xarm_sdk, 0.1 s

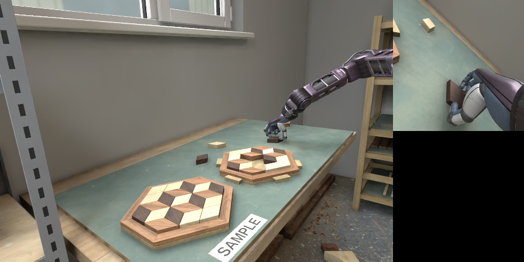R 458 -406 22, 0 1 -100, 90 -43 0, 21, tips 13 15 90, 14 61 91, 5 36 62, -8 34 55, -18 33 49. Base. Camera 378 679 359, 36 -90 -26, -93 -36 -5
arm.set_servo_cartesian([458.0, -406.4, 22.2, -179.9, -0.4, 64.4])
arm.set_gripper_position(223)
arm.move_thumb(13.4, 15.2, 90.1)
arm.move_index(13.8, 61.5, 90.8)
arm.move_middle(5.4, 36.4, 61.8)
arm.move_ring(-8.1, 34.3, 54.6)
arm.move_little(-17.9, 32.9, 49.5)
base.move(0.0, 0.0, 0.0)

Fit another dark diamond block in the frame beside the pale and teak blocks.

arm.set_servo_cartesian([458.2, -406.9, 29.1, -179.9, -0.4, 64.4])
arm.set_gripper_position(59)
arm.move_thumb(13.7, 20.0, 89.6)
arm.move_index(14.8, 57.5, 89.8)
arm.move_middle(5.4, 36.4, 59.2)
arm.move_ring(-8.1, 34.3, 53.0)
arm.move_little(-16.9, 32.9, 47.5)
